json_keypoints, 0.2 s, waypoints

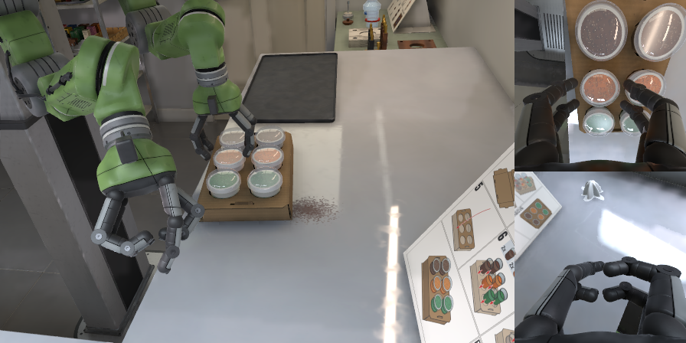R 411 -529 180, 35 -61 -71, -87 -50 0, 0, tips 0 0 147, 18 11 108, -18 11 108, -18 -11 108. L 382 -124 89, 4 1 -100, 99 9 4, 65, tips 18 41 147, 18 -41 147, -18 -41 147, -18 41 147. Base. Camera 618 -856 545, -20 80 -56, 98 17 -9
{"right": {"points": [368.1, -455.4, 265.5, 419.3, -523.7, 180.5, 402.0, -533.7, 180.5], "thumb": [0.4, 0.0, 146.6], "index": [18.4, 11.2, 108.4], "middle": [-18.4, 11.2, 108.2], "ring": [-18.4, -11.3, 108.3]}, "left": {"points": [377.2, -125.1, 209.0, 424.8, -120.4, 90.9, 340.0, -128.5, 87.2], "thumb": [18.3, 40.7, 146.7], "index": [18.4, -40.5, 146.9], "middle": [-18.4, -41.0, 146.8], "ring": [-18.4, 40.7, 146.9]}, "base": [0.0, 0.0, 0.000]}

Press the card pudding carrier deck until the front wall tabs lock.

{"right": {"points": [368.1, -455.5, 265.4, 419.2, -523.8, 180.4, 401.9, -533.8, 180.4], "thumb": [0.5, -0.1, 146.6], "index": [18.4, 11.4, 108.6], "middle": [-18.4, 11.3, 108.4], "ring": [-18.4, -11.4, 108.2]}, "left": {"points": [381.0, -125.3, 234.5, 424.9, -120.5, 115.0, 339.6, -128.6, 114.0], "thumb": [18.3, 40.6, 146.7], "index": [18.4, -40.5, 146.5], "middle": [-18.4, -41.4, 146.9], "ring": [-18.4, 40.6, 146.9]}}
